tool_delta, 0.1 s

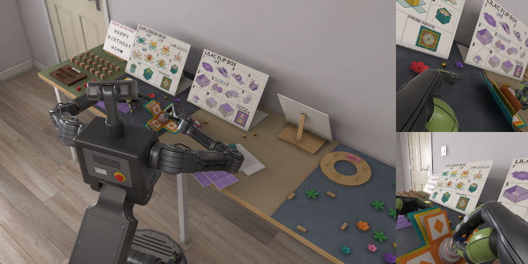R -168 1267 1702, -58 64 50, 20 -48 86, 2, tips 16 38 124, 23 52 125, 6 58 126, -10 43 56, -21 42 51. L -307 1291 1809, 73 42 -54, -59 1 -81, 96, tips 9 23 118, 23 -116 120, 4 -117 124, -10 -40 66, -21 -39 59. Base. Camera 1340, 0 63 78, 100 1 0

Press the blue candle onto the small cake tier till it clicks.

R498500501499501500498t498504499i500498499m500492496r500500500l500500500 L499500500500499500500t500500500i500499500m500500500r500499499l500500499 B500500500
